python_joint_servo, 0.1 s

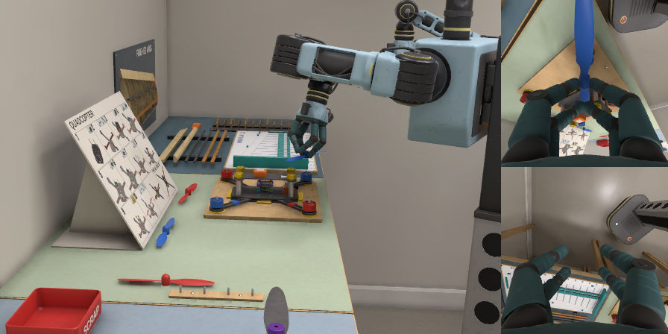R joints 116 98 -89 120 -79 115 70, 326 -424 254, 0 0 -100, -70 71 0, 42, tips 19 -29 131, 19 29 131, -19 29 131, -19 -29 131. L joints 97 10 -103 94 -89 98 -106, 420 37 107, 5 35 -93, -99 16 0, 9, tips 19 12 130, 19 -13 130, -19 -5 128, -19 5 128. Torso joints 719. Base. Camera -366 1554 509, 51 -82 -26, -84 -54 2
right.servo_j([2.030, 1.706, -1.561, 2.100, -1.383, 1.998, 1.227])
right.gripper.move(0.042)
right.move_thumb(0.019, -0.029, 0.131)
right.move_index(0.019, 0.029, 0.131)
right.move_middle(-0.019, 0.029, 0.131)
right.move_ring(-0.019, -0.029, 0.131)
left.servo_j([1.699, 0.166, -1.803, 1.649, -1.556, 1.702, -1.845])
left.gripper.move(0.009)
left.move_thumb(0.019, 0.012, 0.130)
left.move_index(0.019, -0.013, 0.130)
left.move_middle(-0.019, -0.005, 0.128)
left.move_ring(-0.019, 0.005, 0.128)
torso.move(0.719)
base.move(0.000, 0.000, 0.000)

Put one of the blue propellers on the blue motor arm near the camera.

right.servo_j([2.030, 1.707, -1.561, 2.100, -1.382, 1.998, 1.226])
right.move_thumb(0.019, -0.030, 0.131)
left.servo_j([1.654, 0.147, -1.841, 1.630, -1.607, 1.650, -1.850])
left.gripper.move(0.000)
left.move_thumb(0.019, -0.004, 0.122)
left.move_index(0.019, 0.013, 0.116)
left.move_middle(-0.019, 0.015, 0.116)
left.move_ring(-0.019, -0.015, 0.116)
